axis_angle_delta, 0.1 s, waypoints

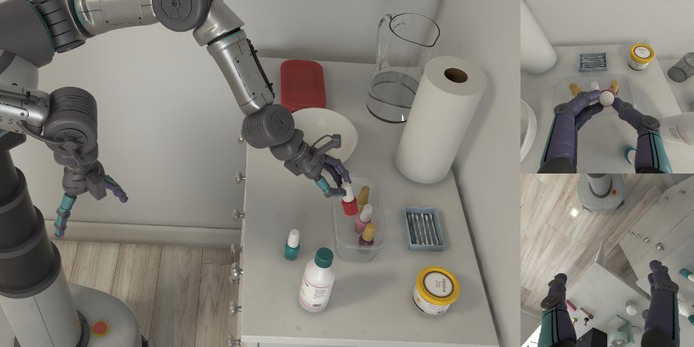R 326 25 215, 0 0 -100, 0 100 0, 83, tips 0 -50 96, 8 49 97, -8 49 97. L 494 385 139, 62 46 -64, 58 -81 -2, 8, tips 0 10 95, 8 -11 96, -8 -9 96. Camera 833 -211 899, -44 50 -74, 70 71 7

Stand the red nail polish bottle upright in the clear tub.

right position: -0.1 0.0 -1.9
left position: 0.0 0.0 0.0; gripper: 0.0; thumb: 0.0 -0.9 -0.3; index: 0.0 1.0 -0.4; middle: 0.0 0.4 -0.1
